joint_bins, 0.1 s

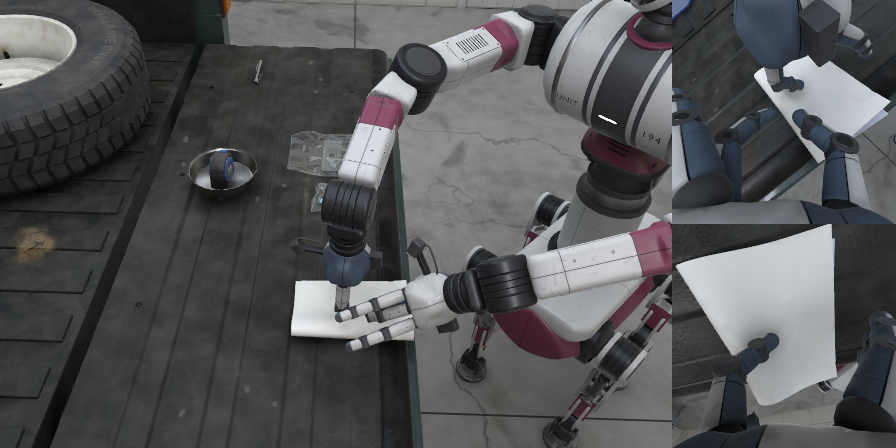R joints 112 10 68 42 108 83 -7, 748 -151 30, -4 -4 -100, -80 -60 6, 92, tips 0 -15 145, 23 94 135, 0 94 136, -23 94 135. L joints 120 13 56 67 -22 -25 10, 758 -63 88, 29 -71 -64, -94 -9 -32, 18, tips 0 19 145, 23 -100 131, 0 -17 146, -23 -103 129. Torso joints 119. Camera 1270 353 882, -51 -53 -68, -73 69 2

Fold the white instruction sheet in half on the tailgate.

128 130 128 133 127 123 131 185 128 128 128 128 128 128 128 128 128 128 128 128 128 128 128 128 128 128 128 36 128 128 128 128 128 128 128 128 128 128 128 128 128
